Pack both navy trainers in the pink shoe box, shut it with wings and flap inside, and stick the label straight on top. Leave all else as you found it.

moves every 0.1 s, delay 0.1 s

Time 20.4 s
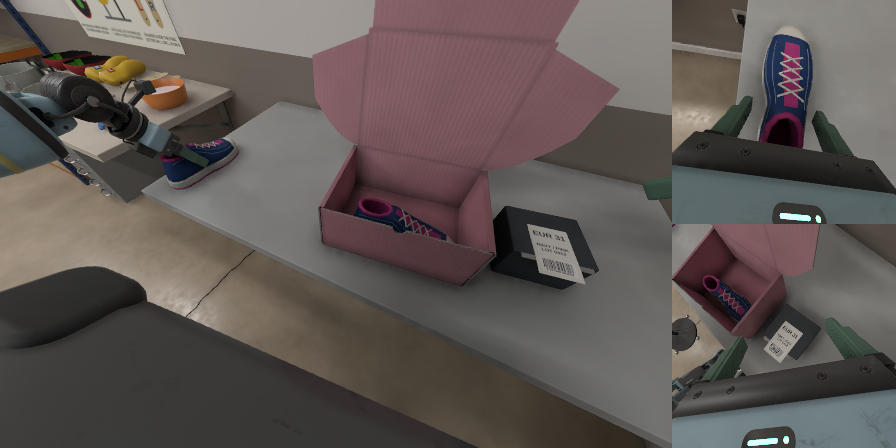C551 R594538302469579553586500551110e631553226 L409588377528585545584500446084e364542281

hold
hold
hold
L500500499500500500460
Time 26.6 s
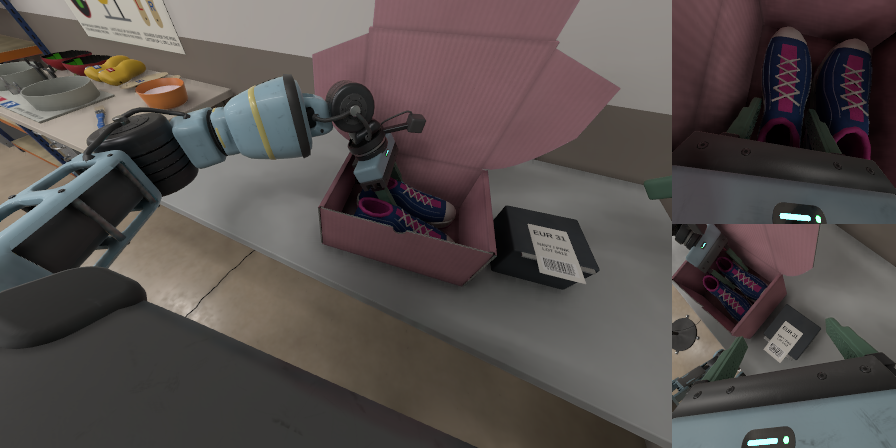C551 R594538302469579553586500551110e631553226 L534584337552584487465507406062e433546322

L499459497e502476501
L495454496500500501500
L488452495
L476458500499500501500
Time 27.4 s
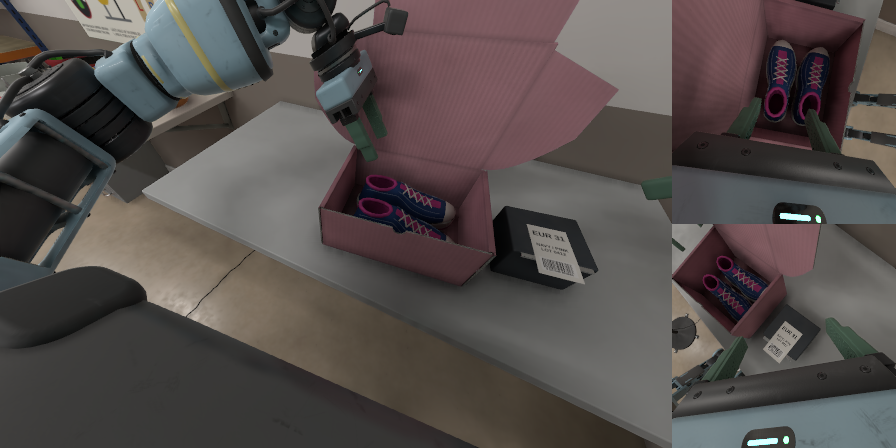C551 R595538304467579551584500554110e631552227 L514554342549586486466504406062e420532320

R505500522497486498500e493487520 L452481517499500503500
R506500525497483497500e491482523 L452480517499500503500
R506500527497481497500e490477523 L452481517498500503500
R506500527497482497500e487475526 L453480520
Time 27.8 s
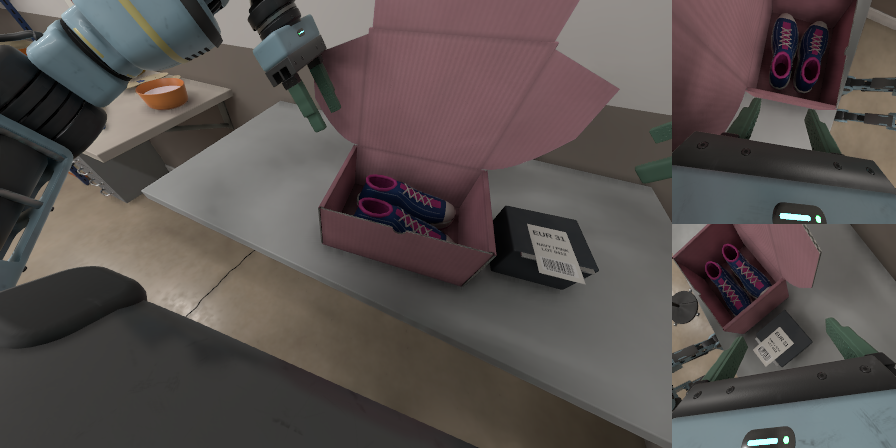C551 R597538314459583538568499573110e628544236 L493545349546587484466501406062e410528317

R507500526497482496500e484474527 L456482524499500502500
R507500525497483496500e482472525 L470484530499500502500
R507500523497484497500e479471526 L491491537
R507500522498486497500e476474527 L507496540
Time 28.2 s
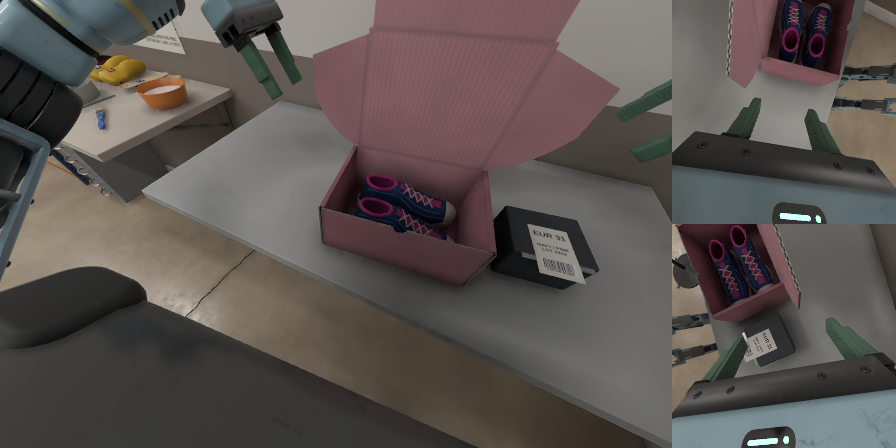C551 R600538325456587523547501589110e620532247 L480538362545588482466499406062e413524317

R506500519498488497500 L512500536
R504500514499491498500 L511500527
L507502514
R501499501500499500500
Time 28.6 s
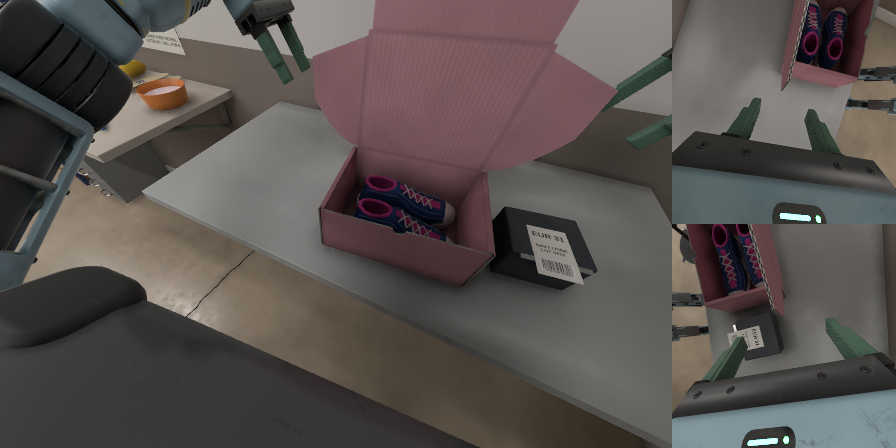C551 R601539331455588515534502594110e611525256 L483539373544588482466498406062e428520319

R501499500
hold
hold
R493500502500500499460 L507503498500500500468
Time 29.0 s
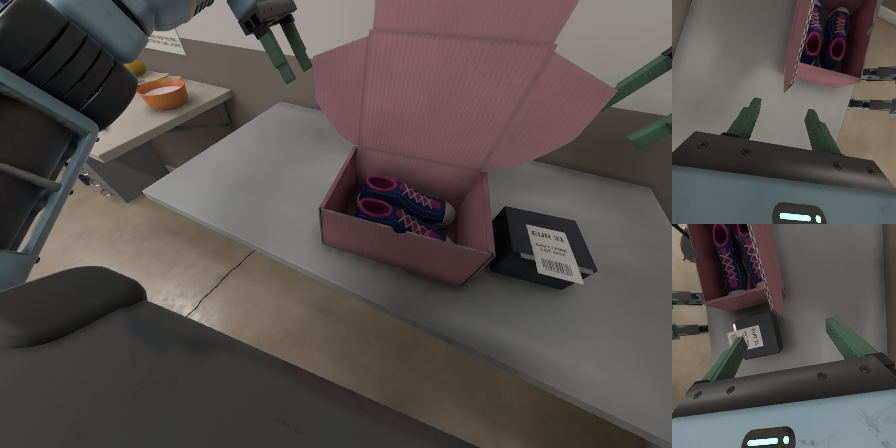C551 R601539331455588514534502594110e610525256 L483539374544588483466499406062e428520319

R485500504501500499460 L515505495
R477501507501499500460 L522506493501501500500
R475501509501499500460 L526505492
R477501508500500500460 L523504492
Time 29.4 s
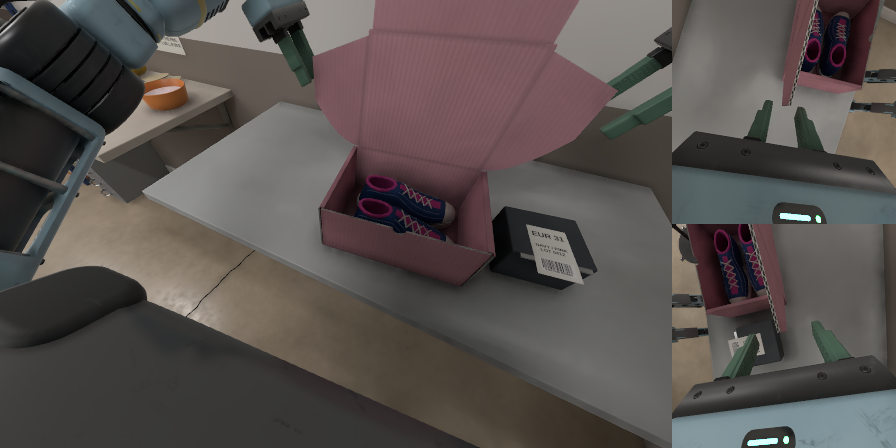C551 R593539334456588515533500594060e609526258 L492541371544588483465499406030e430521320

R482501506500500500470 L518502493
R491501503 L509500496
R498500501
R500500500
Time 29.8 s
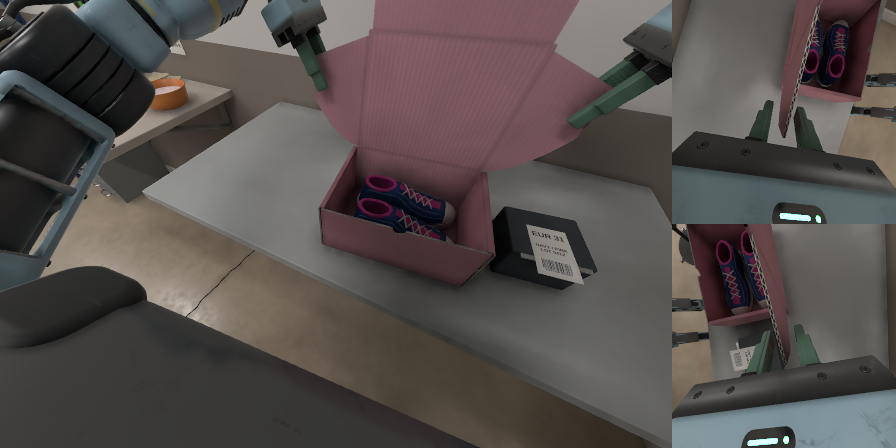C551 R588539336456588515533500594030e607527259 L497541369544588483465500406030e431522320

L500500500
R500500500500500500470 L500500500500500500470
hold
hold
hold
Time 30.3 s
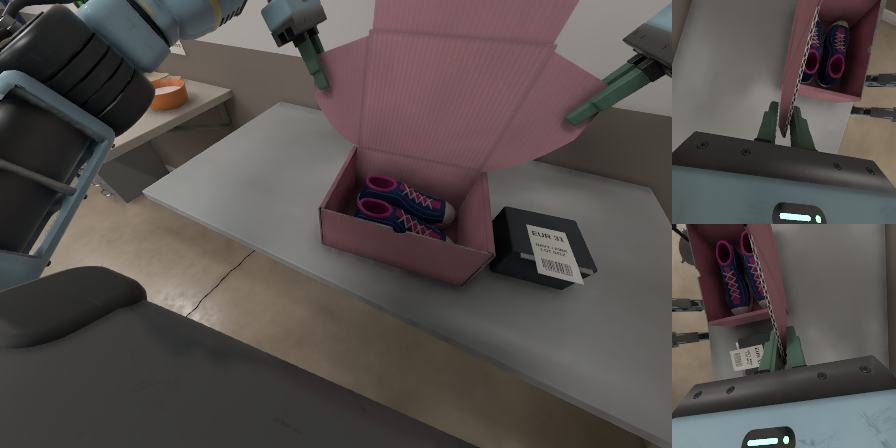C551 R588539336456588515533500594002e607527259 L497541369544588483465499406003e431522320

R500500500500501500500 L500500500500499500500
R499500498500504500500 L499500498500496500500
R498500496500507500500 L499500496500492500500
R496500493500512500500 L498500493500487500500
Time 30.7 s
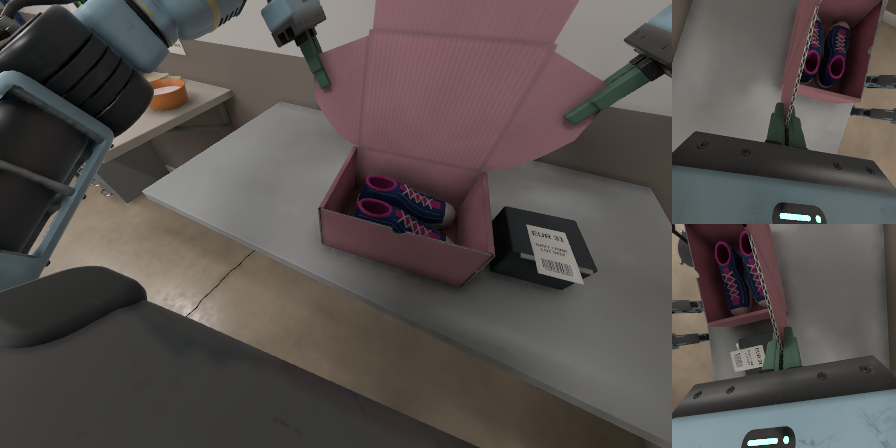C551 R588539335457588518539500592002e609528257 L496541368545588486471500404002e428523320

R495500491500516500500 L498500490500484500500
R494500490500518500500 L498500488500482500500
R493500490500518500500 L499500488500481500500
R492500491500519500500 L500500489499481500500
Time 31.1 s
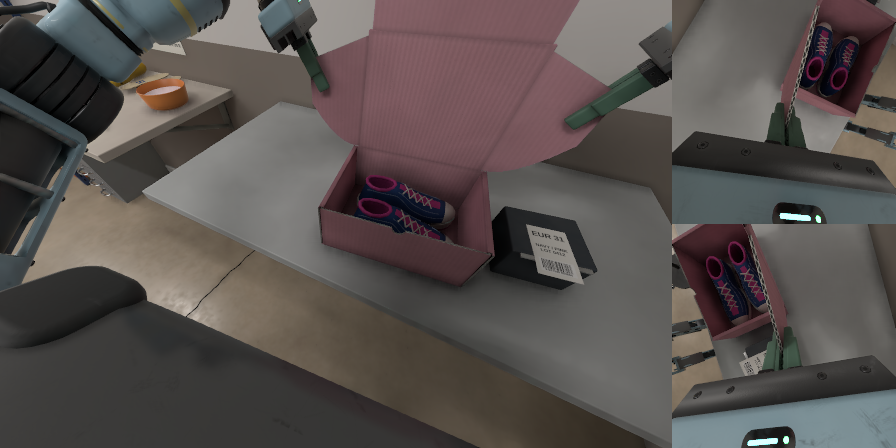C551 R586539331462588527558500581002e617532251 L496541364547588497493500400002e417524318

R491500492499519500500 L501500489499481500500
R491500493499518500500 L502500489499481500500e485495494
R491501494500518500500 L502500489499482500500
R490501494500518500500 L503500489499482500500
